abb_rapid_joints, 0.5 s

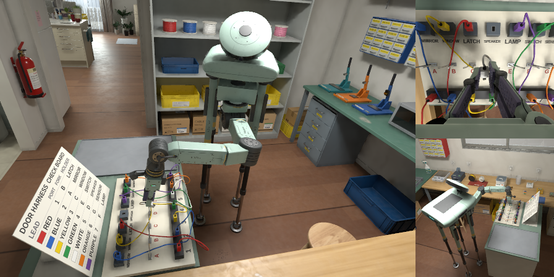R joints -17 96 82 87 84 87 0, 744 -296 127, 5 -19 -98, -94 -34 1, 17. Torso joints 614. Base. Camera 1381 -20 861, -84 -8 -54, -14 99 7
MoveAbsJ [-17.3,95.7,82.0,86.9,84.0,87.1,-0.5], vmax, fine, tool0;
g_MoveTo 17.3;
Set_torso [613.8];
Set_base [0.0,0.0,0.0];

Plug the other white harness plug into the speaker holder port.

MoveAbsJ [-6.8,94.8,85.9,74.7,85.9,87.0,1.7], vmax, fine, tool0;
g_MoveTo 0.0;
Set_base [-0.2,0.0,0.0];
